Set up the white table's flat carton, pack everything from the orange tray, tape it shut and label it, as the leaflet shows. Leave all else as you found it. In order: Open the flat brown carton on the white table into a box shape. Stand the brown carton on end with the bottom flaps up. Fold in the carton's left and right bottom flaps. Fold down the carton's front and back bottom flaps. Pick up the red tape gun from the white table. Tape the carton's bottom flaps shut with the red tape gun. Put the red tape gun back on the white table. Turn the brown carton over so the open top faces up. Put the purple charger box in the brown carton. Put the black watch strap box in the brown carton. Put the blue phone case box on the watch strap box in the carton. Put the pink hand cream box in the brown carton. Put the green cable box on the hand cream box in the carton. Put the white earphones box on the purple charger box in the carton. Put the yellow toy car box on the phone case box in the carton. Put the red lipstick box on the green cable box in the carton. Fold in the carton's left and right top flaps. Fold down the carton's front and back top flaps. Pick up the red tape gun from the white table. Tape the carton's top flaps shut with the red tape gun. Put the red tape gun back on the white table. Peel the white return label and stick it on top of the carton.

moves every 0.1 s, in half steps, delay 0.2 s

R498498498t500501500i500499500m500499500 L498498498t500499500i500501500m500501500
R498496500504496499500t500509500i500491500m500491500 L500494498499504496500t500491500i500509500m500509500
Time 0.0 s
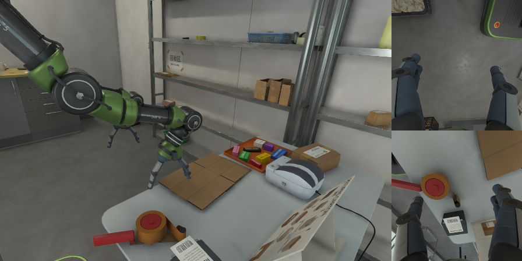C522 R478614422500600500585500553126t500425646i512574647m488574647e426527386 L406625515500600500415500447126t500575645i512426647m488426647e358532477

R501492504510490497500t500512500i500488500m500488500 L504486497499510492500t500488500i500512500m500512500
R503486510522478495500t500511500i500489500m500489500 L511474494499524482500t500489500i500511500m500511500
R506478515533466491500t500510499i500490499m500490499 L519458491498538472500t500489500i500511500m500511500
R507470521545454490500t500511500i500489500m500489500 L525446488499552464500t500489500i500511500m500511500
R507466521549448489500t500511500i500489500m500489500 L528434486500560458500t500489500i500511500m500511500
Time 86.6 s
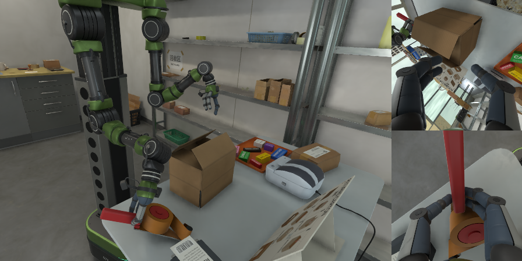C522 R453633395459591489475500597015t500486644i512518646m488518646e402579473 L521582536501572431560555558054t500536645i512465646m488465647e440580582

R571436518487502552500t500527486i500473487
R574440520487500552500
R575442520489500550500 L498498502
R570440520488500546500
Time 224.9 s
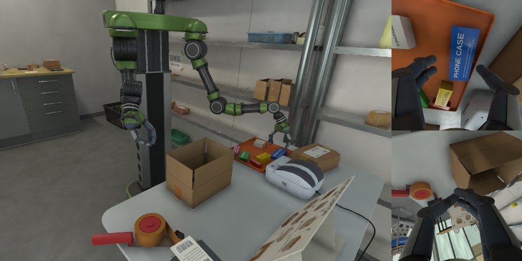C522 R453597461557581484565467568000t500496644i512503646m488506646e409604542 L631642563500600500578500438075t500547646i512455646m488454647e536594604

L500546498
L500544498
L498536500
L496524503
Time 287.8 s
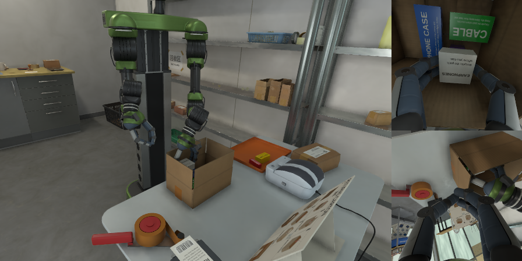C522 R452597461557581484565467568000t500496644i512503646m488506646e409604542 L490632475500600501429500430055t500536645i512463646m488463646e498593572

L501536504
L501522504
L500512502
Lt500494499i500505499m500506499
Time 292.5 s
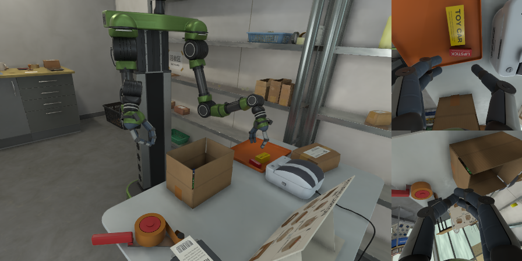C522 R453597461557581484565467568000t500496644i512503646m488506646e409604542 L592630535499600500550500413055t500537645i512464646m488464646e519600601

L531526522500486498500
hold
L505502503
hold
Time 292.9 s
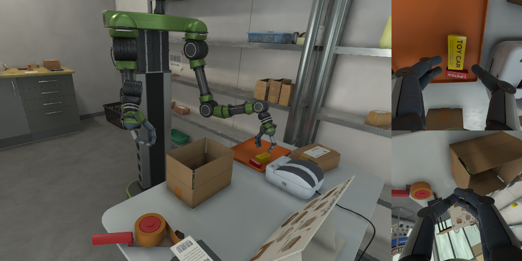C522 R453597461557581484565467568000t500496644i512503646m488506646e409604542 L602637541500600500560500420055t500537645i512464646m488464646e521600602

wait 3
L496498501
L496498499
hold
hold
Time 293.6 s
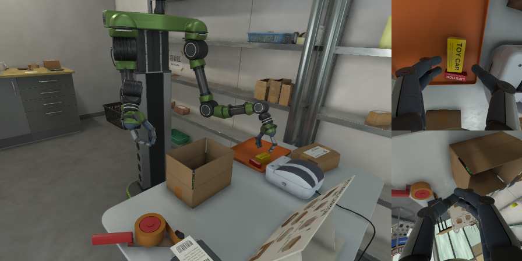C522 R453597461557581484565467568000t500496644i512503646m488506646e409604542 L602637541500600500561500421055t500537645i512464646m488464646e521600602

hold
hold
L498506502
L499518504
L497540507
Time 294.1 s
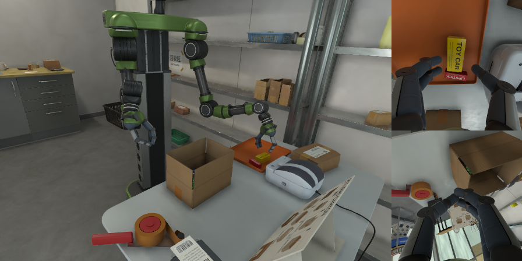C522 R453597461557581484565467568000t500496644i512503646m488506646e409604542 L602637541500600500561500421055t500537645i512464646m488464646e521600602

Rt500502499 L497558507
L497566507
L497560505
L499544504
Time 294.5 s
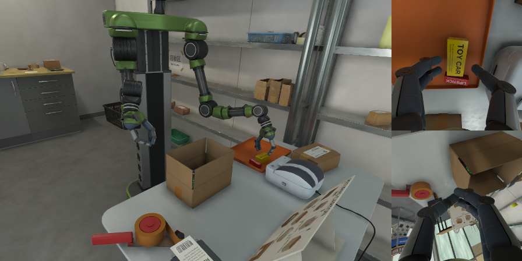C522 R453597461557581484565467568000t500496644i512503646m488506646e409604542 L601644541500600500561500421055t500537645i512464646m488464646e520600603

L498530502
L498516502
hold
hold
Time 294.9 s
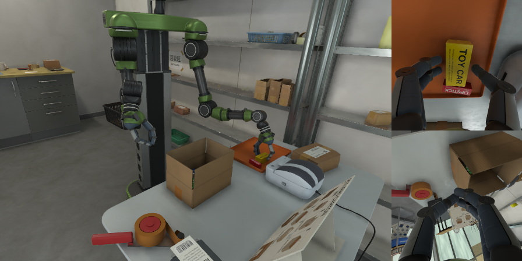C522 R453597461557581484565467568000t500496644i512504646m488506646e409604542 L601651542500600500561500421055t500537645i512464646m488464646e519601604

Lt500496500i500504500m500504500
Lt500488500i500512500m500512500
Lm500512500
Lt500488500i500512500m500512500
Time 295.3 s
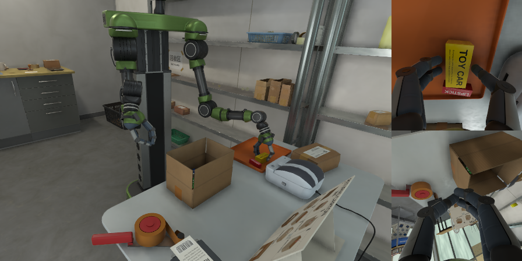C522 R453597461557581484565467568000t500496644i512504646m488506646e409604542 L601652542500600500561500421048t500533645i512468647m488468647e518601604

Lt500500499i500500499m500500499
Lt500497499i500502499m500502499
Rt500501500 Lt500493497i500504498m500504498
Lt500492498i500505499m500505499
Lt500491498i500507499m500507499
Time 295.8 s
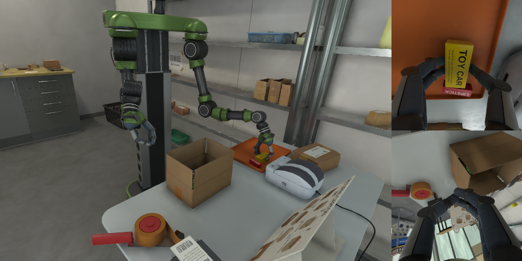C522 R453597461557581484565467568000t500496644i512504646m488506646e409604542 L601652542500600500561500421038t500528645i512473646m488473646e518601604

Lt500492499
hold
hold
hold
L500488502
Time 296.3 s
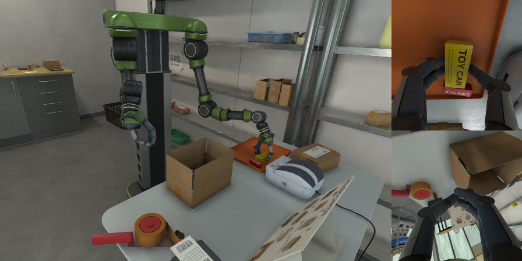C522 R453597461557581484565467568000t500496645i512504646m488506646e409604542 L601652542500600500561500421037t500527645i512473647m488473647e518601604

L500474502
L500448500
L496426499
L482408490500506500500
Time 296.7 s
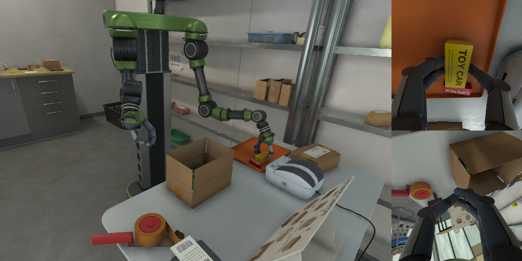C522 R453597461557581484565467568000t500496645i512504646m488506646e409604542 L601649542500600500561500421037t500527645i512473647m488473647e519601604

L465400479500514500500
L440398462500526500500
L418398449500536500500
L403402441502544500500
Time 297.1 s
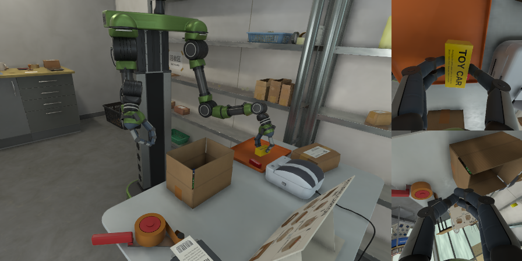C522 R453597461557581484565467568000t500496645i512504646m488506646e409604542 L598636540500600500558500418037t500527645i512473647m488473647e519601603

L394404436500548502500
L390410433500550502500
L387416429500550502500
L383424428500552502500
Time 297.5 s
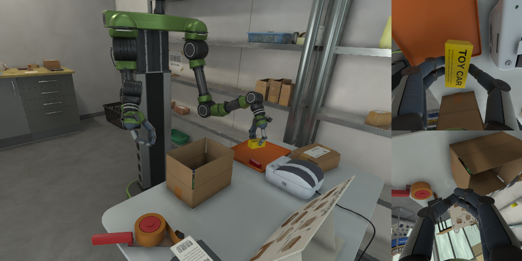C522 R453597461557581484565467568000t500496645i512504646m488506646e409604542 L584621531501600500538500407037t500527645i512473647m488473647e518600600

L380430424500554502500
L376436425500556502500
L374442423500556502500
L374448421500558500500
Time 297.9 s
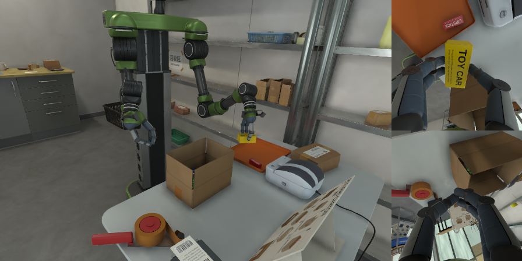C522 R453597461557581484565467568000t500496645i512504646m488506646e409604542 L563608517500600500507500400037t500527645i512473647m488473647e517599592

L371454419498558500500
L371462419498558500500
L369470419498558502500
L369482419500558502500
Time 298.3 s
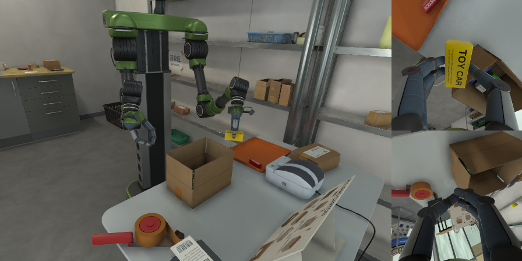C522 R453597461557581484565467568000t500496645i512504646m488506646e409604542 L543601505501600500475500403037t500527645i512473647m488473647e514596583

L369490419500558502500
L372502421500558502500
L378506426498554502500
L403508441498544502500
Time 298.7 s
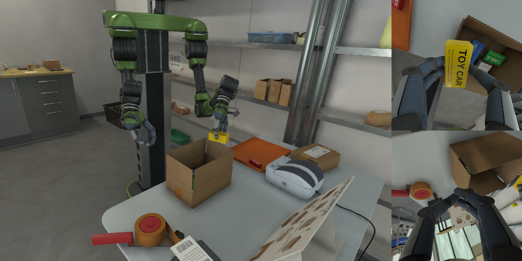C522 R453597461557581484565467568000t500496645i512504646m488506646e409604542 L525599493501600501450501414037t500527645i512473647m488473647e511593576

L429506457498532500500
L458504476
hold
hold
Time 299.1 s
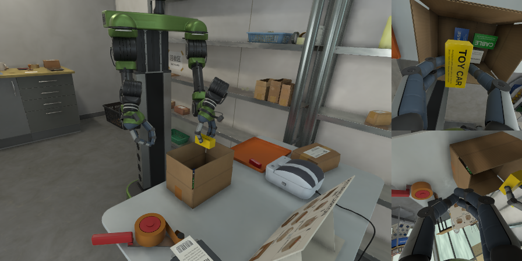C522 R452597461557581484565467568000t500496645i512504646m488506646e409604542 L510600484500600500431501428037t500527645i512473647m488473647e507590569

hold
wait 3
L503498504
hold
hold
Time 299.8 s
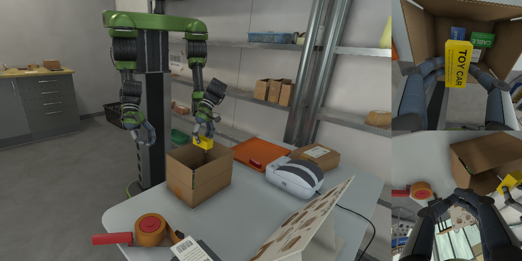C522 R453597461557581484565467568000t500496645i512504646m488506646e409604542 L509600483500600500429500429037t500527645i512473647m488473647e506589568

L501498504500502500500
L501498504
hold
hold
L500508502
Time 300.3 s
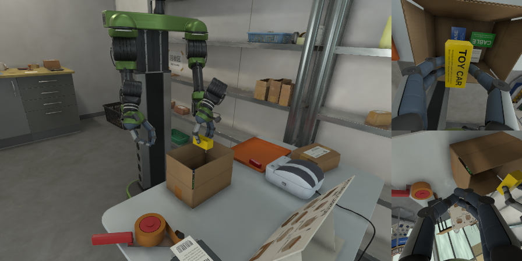C522 R453597461557581484565467568000t500496645i512504646m488506646e409604542 L509600483500600500429500430037t500527645i512473647m488473647e506589568

L500522502
L500550502
L501574504
L501598504
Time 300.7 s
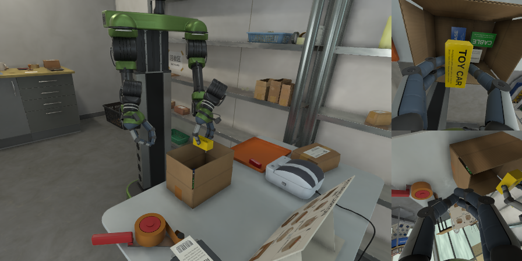C522 R453597461557581484565467568000t500496645i512504646m488506646e409604542 L509602483500600500429500430037t500527645i512473647m488473647e506589568

L501610504
L500616502
L500618502
L501612504
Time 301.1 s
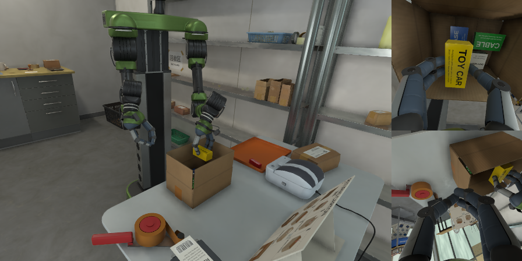C522 R453597461557581484565467568000t500496645i512504646m488506646e409604542 L509620483500600500429500430037t500527645i512473647m488473647e505593574

L501602504
L501578504
L500556502
L500534502
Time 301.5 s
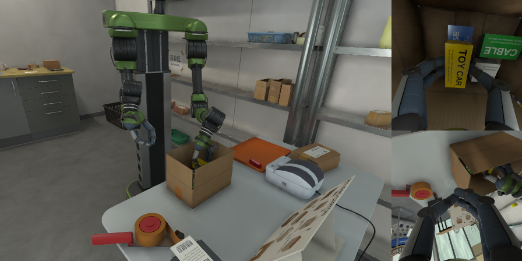C522 R453597461557581484565467568000t500496645i512504646m488506646e409604542 L509635483500600500429501430037t500527645i512473647m488473647e504595578

L500522502
hold
Lt500494499i500505499m500505499
Lt500498500i500502500m500502500
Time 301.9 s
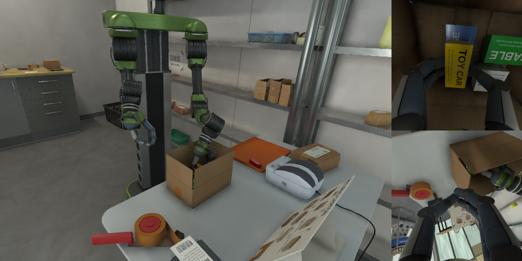C522 R453597461557581484565467568000t500496645i512504646m488506646e409604542 L509641483500600500429500430037t500527645i512473647m488473647e504596579

Lt500501500i500499500m500499500
Lt500502500i500498500m500498500
Lt500503500i500496500m500496500
Lt500504500i500496500m500496500
Lt500505500i500495500m500495500
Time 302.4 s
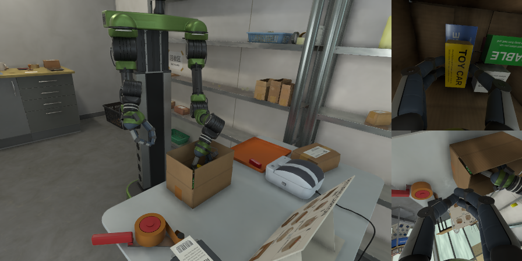C522 R453597461557581484565467568000t500496645i512504646m488506646e409604542 L509642483500600500429500430041t500530646i512471647m488471647e504596579

hold
hold
hold
hold
hold
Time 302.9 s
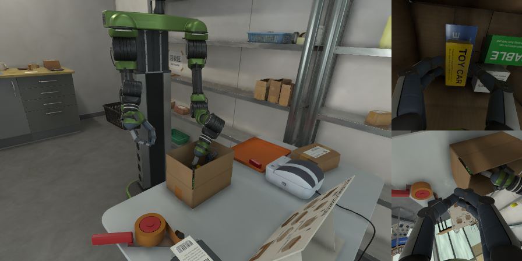C522 R453597461557581484565467568000t500496645i512504646m488506646e409604542 L509641483500600500429500430051t500535646i512466647m488466647e504596579

L498484502
L498462502
L500424502
L500390502
L500360502
L503348504t500496500i500505500m500505500
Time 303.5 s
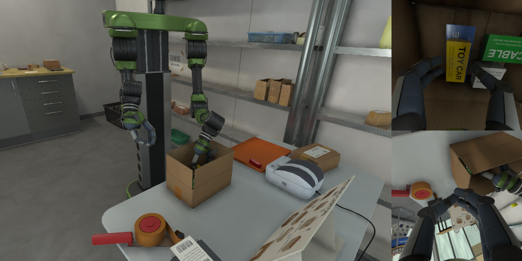C522 R453597461557581484565467568000t500496645i512504646m488506646e409604542 L509637483500600500429500430051t500535646i512466647m488466647e504596579

L509348507499502496500t500495500
L523364517497506490500t500495500i500505500m500506500
L555400535491518477500t500495500i500506500m500506500
L588438554485528462500t500498500i500502500m500502500
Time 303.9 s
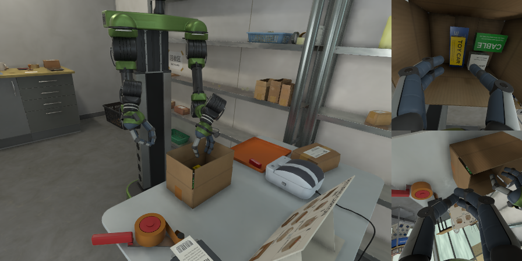C522 R453597461557581484565467568000t500496645i512504646m488506646e409604542 L510612483501600499428500430044t500531646i512470647m488470647e505592572

L615472571481536450500t500495499i500504499m500504499
L626488577480540444500t500498500i500502500m500502500
L622498576482544442500t500495499i500504499m500504499
L613504571485546439500t500499500i500501500m500501500
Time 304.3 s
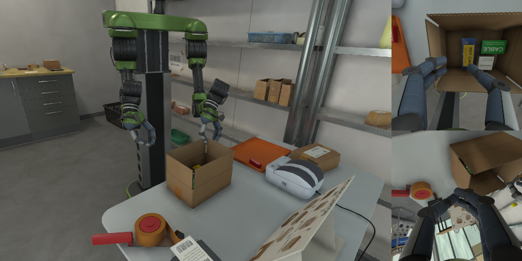C522 R452597461557581484565467568000t500496645i512504646m488506646e409604542 L521602489517598491421508439037t500528645i512473647m488474647e507593575

L602510564487548439500m500499500
L591516560491550439500
L579520556495552438500t500501500m500499500
L570524551497552438500
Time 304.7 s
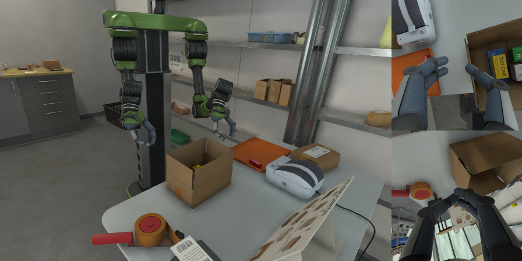C522 R453597461557581484565467568000t500496645i512504646m488506646e409604542 L540602500542587475414529457032t500525645i512476646m488476646e507599587

L563528546501554437500
L557530543505554439500
L552532539510556440500
L545534536514556441500
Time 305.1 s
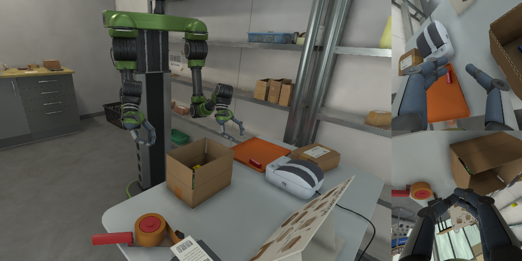C522 R453597461557581484565467568000t500496645i512504646m488506646e409604542 L554606508560567456422560483033t500526645i512476646m488475646e502604604

L543536534516556443500
L539536533520556445500
L537536531523558446500
L534536529527558448500
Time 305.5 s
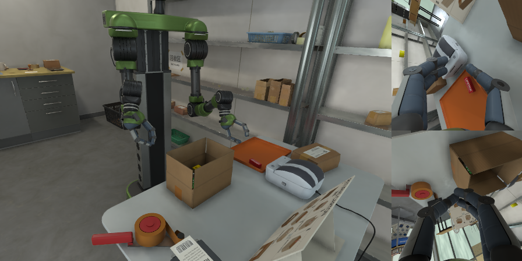C522 R453597461557581484565467568000t500496645i512504646m488506646e409604542 L561610513563552443440580506033t500526645i512476646m488475646e499605612

L532538528531558451500
L532538528534556453500
L530538526538556454500
L528538526540556456500
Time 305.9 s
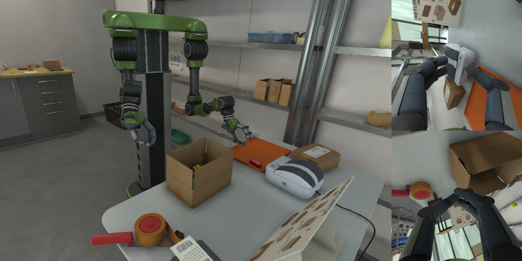C522 R453597461557581484565467568000t500496645i512504646m488506646e409604542 L568617517555543429475590535033t500526645i512476646m488475646e495605619

L528538524543556460500
L527536522545556461500
L527536522548554465500
L527534522550554465500
